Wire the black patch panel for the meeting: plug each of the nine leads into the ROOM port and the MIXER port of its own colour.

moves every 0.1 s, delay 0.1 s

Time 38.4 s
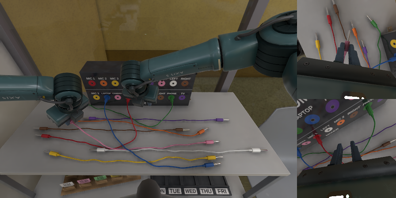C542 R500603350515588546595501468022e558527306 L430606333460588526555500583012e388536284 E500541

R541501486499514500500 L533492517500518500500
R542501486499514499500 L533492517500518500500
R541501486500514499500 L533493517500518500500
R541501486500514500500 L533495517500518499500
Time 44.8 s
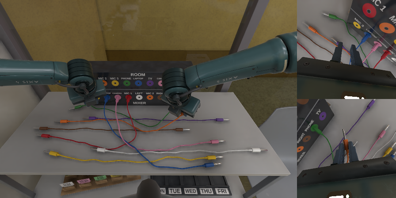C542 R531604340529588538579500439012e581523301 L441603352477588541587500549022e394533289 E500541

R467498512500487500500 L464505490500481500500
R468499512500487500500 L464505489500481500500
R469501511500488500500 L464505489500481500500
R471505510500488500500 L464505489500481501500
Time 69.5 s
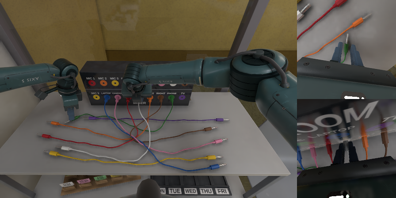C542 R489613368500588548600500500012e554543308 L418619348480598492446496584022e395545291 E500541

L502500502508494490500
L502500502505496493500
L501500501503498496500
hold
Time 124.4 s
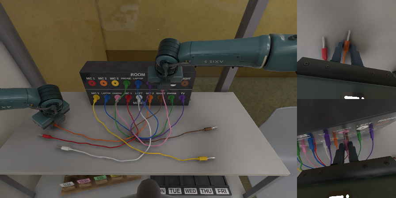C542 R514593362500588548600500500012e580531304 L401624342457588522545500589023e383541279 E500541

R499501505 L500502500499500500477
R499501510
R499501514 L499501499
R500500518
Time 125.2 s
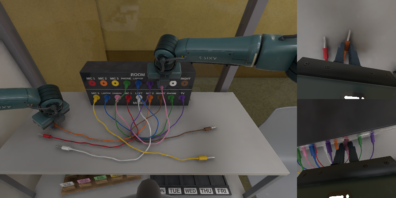C541 R514593369501590545600499499012e577533306 L401624342457588521545500589012e383541279 E500541

R500500505 L500495502
R499500500 L500489502e499492498
R499500499 L500491501
R499500499 L500496500
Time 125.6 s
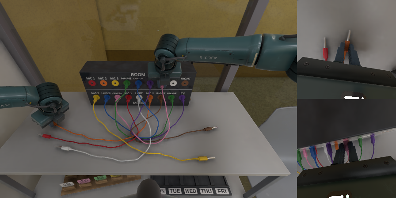C542 R514593368500589546600500499012e578532304 L401621342457588521545500589012e382539278 E500541

hold
hold
R499500499501500500510
hold
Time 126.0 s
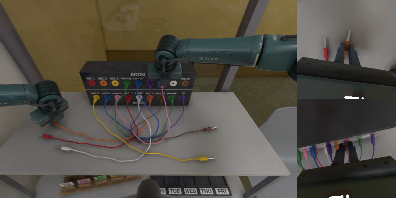C542 R514593368500588547600500499012e578532304 L401621342457588521545501589012e382539278 E500541

hold
hold
L500499500
R500495498 L501495501500502500500
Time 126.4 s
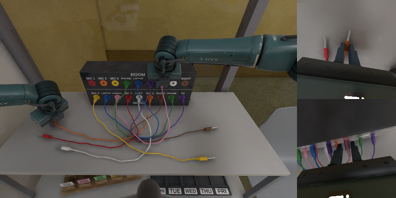C542 R514593367500588547600500500022e578532304 L401621342457588521545501589012e382539278 E500541

R501490494 L503489501501504500500
R504484488500503500500 L507480501501507500500
R507481483500507500500 L509472502500511500500
R511482478500512500500 L510465503500513500500
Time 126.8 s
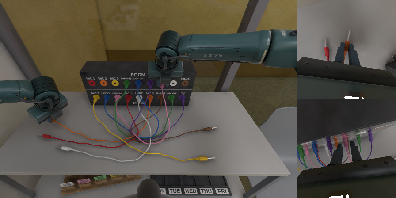C542 R515589364502588547600500497022e580530303 L403614342459588525552500585012e381537276 E500541

R516488476500516500500 L512464503500514500500
R522496479500519500500 L516466504500514500500
R526503482500519500500 L520470504500514501500
R527510485500519500500 L526477505500514501500e505486503
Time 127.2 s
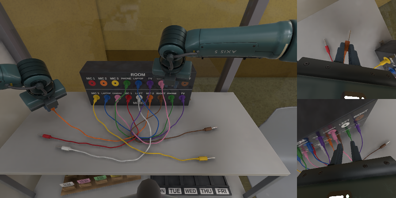C542 R522585355513588546596500473022e584525301 L409600344465588533568500573012e379533272 E500541

R527516487500518500500e510501496 L532482506500515500500
R527519488500518500500e509503497 L536486506500515500500
R526519488500519500500 L538488506500514500500
R527520487500519500500 L539489507500514500500
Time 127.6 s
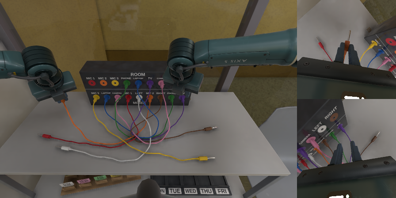C542 R534591349525588541585500448022e589526299 L423592346472587540583500556012e382527275 E500541

R526520487500518500500 L539490506500514499500
R526519488500518500500 L538491506500514499500
R525519488500519499500 L537493506500515500500
R525521488500519499500 L535497507500515500500
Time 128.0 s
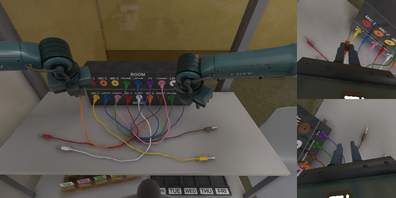C542 R545599344535588532568500426022e593530298 L439587349482587545593500538012e389525281 E500541

R523523488500519500500 L530502507501514500500
R521524489500518501500 L522505509501514500500
R520525490500518500500 L515507512500514500500
R517525491500518500500 L508509513500513500500
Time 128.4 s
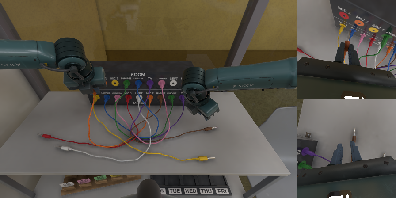C542 R555609339543588522545500411022e596535297 L451588353491587548599500517012e393525286 E500541

R514524492500517500500 L504510513500512499500
R509519494500514500500 L501508510500509499500
R504512497500509500500 L500504507500506500500
R501506499500504500500 L500502504501503500500
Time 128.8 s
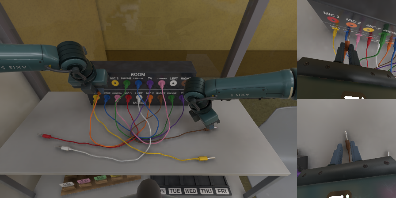C542 R560619336547588511522500403022e597542298 L452592358500587549600500501012e394528287 E500541

hold
hold
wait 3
R500499500
hold
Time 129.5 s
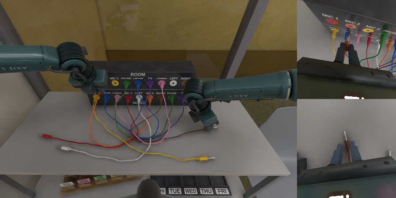C542 R560619336547588510522500402022e597542298 L452592358500587550600500500012e394528287 E500541

hold
hold
R500501500 L500499501499500500500
R500503500 L501499503
R500505500 L501499504498500500500
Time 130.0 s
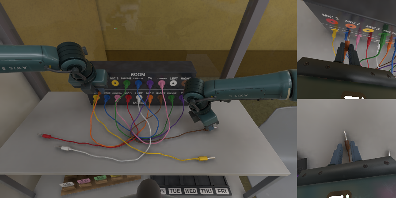C542 R560619336547588510522500402022e597542298 L452592358500587549600500500012e394528288 E500541

R500506500 L501500504
R500506500 L500500505
R500506500 L500500505
R500506500 L500500505
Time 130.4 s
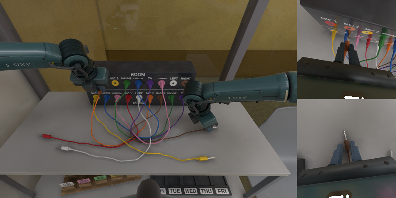C542 R560622336547588510522500402022e596544298 L453592361500588547600500500012e395528289 E500541

R499506500 L500500504
R499506500 L500500504
R500506500 L500501504
R500505500 L500501503
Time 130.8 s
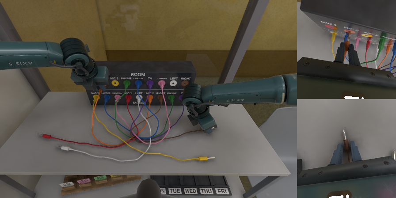C542 R560624336547588510522500402022e596545298 L453592362500588548600500500012e396528290 E500541

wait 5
L500501501
hold
hold
R500502500500500500478 L500501505e504497502
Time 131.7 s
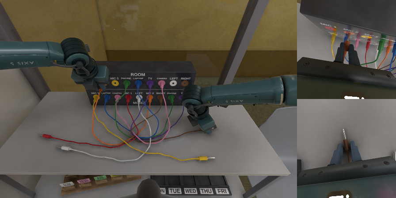C542 R560625336547588510522500402022e595545299 L452592363500588548600500500012e396528290 E500541

R500501500 L500501510
L500501515
L500501518
L500500519
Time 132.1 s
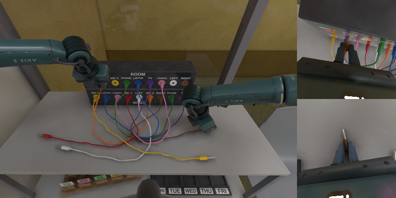C542 R560624336547587511522500402013e595545299 L453592366500588547600500500013e398528291 E500541

L500500523
L500501521
R500500501 L500500513504500500500
R500494501 L500501506
